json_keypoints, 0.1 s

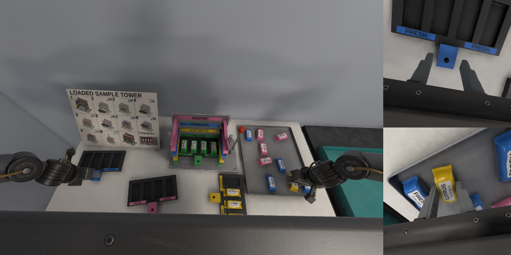R 330 -468 28, 13 -3 -99, 23 97 0, 31. L 341 461 49, 26 0 -96, 2 -100 1, 50. Base. Head 1 56. Camera 121 1 772, 56 1 -83, 2 -100 0
{"right": {"points": [313.9, -463.8, 147.3, 323.9, -492.6, 28.4, 335.8, -442.7, 28.4]}, "left": {"points": [309.1, 461.6, 165.1, 341.3, 426.3, 49.7, 339.8, 495.8, 49.0]}, "base": [0.0, 0.0, 0.000], "head": [0.017, 0.976]}

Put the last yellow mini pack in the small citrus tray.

{"right": {"points": [313.8, -463.7, 153.1, 324.5, -490.3, 34.3, 335.3, -445.1, 34.3]}, "left": {"points": [309.2, 461.6, 165.1, 341.4, 426.2, 49.7, 340.0, 495.8, 48.9]}}
